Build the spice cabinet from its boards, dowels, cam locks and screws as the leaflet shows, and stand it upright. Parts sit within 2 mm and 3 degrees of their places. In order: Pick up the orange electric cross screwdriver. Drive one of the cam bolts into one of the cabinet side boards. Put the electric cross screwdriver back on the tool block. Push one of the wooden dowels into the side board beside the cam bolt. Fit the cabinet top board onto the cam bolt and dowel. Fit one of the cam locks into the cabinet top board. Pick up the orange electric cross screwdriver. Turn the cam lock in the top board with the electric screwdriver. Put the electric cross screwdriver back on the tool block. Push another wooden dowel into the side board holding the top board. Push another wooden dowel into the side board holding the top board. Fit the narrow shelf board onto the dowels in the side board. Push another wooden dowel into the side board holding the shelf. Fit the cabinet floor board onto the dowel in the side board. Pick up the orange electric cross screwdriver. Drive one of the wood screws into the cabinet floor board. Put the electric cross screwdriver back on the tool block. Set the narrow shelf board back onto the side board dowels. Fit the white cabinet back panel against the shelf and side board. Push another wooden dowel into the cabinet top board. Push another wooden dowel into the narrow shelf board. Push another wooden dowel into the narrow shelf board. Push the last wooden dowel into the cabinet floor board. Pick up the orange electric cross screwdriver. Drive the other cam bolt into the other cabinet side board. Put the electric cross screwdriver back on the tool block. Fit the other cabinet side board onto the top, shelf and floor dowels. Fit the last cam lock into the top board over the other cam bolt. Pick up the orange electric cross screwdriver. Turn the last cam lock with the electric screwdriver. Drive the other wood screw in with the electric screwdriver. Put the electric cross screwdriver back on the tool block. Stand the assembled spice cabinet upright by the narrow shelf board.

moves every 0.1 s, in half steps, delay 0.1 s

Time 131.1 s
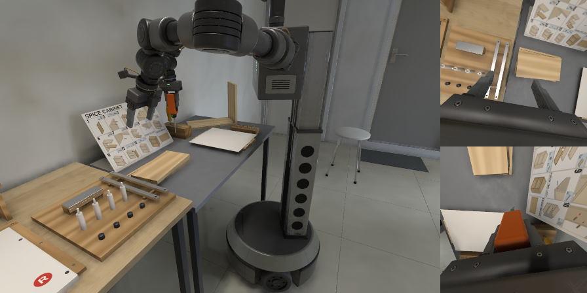C524 R438577560501600500403501524042e473484606 L429563446463590522550499587080e498493390

B516499417
R502498502 B516499415
B516499414
B516499412
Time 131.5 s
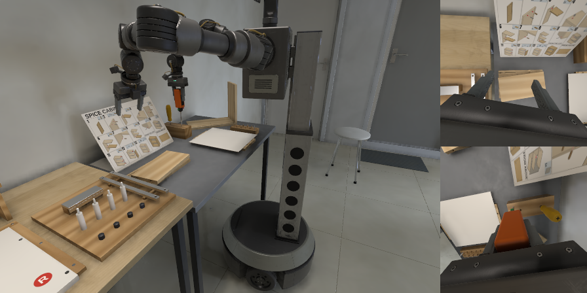C524 R443577593501600499411501546042e487484630 L407563484469590530569499572080e461493413

L502498502 B516499413
B516499414
B516499417
B515499419
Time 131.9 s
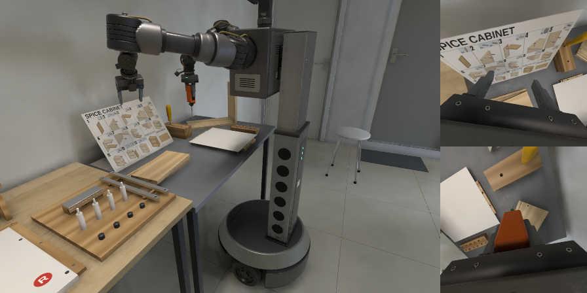C524 R456577626501600499425501566042e509484650 L395563529478590536585499553080e429493446

B514499423
B513499428
B513499433
R500496498 B512499440
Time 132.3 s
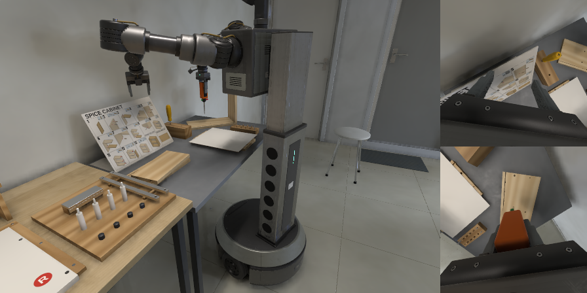C524 R475577651500600499442501582042e532484663 L394563571487590540595499532080e408493483

L500500496 B511499445
B509499453
B507499460
B506500467
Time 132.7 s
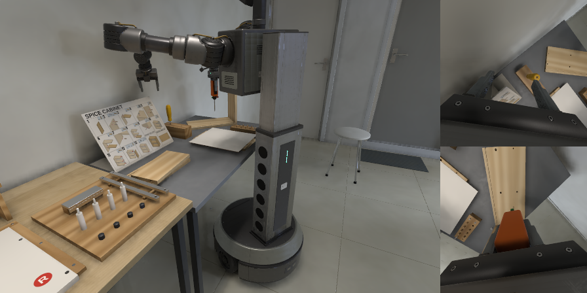C524 R492577667500600499456501590042e550484669 L398563601493591542599499517080e399493511

R500496498 L502498496 B505500475
R498498498 B504500484
L498500496 B502500492
R498498496
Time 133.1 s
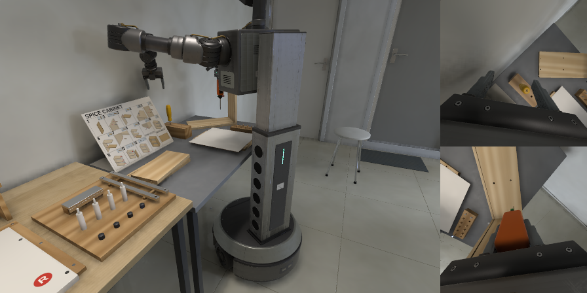C524 R501577673500600499464501593042e558484671 L403563615497591542600500509080e396493525

hold
hold
hold
hold
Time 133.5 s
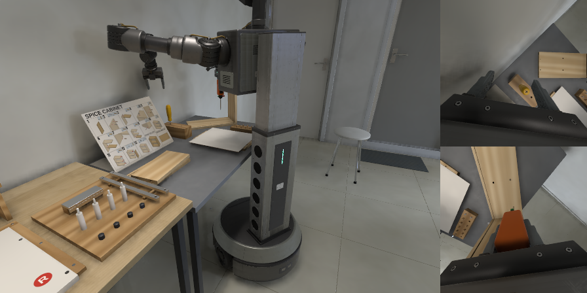C524 R501577673500600499464501593042e559484671 L403563615497590543600499508080e396493526

R502452500497500508500 L520536523
R502404500495502518500 L537572543
R502378502494502525500 L548590552
R506382502492500523500 L548588552498504502500
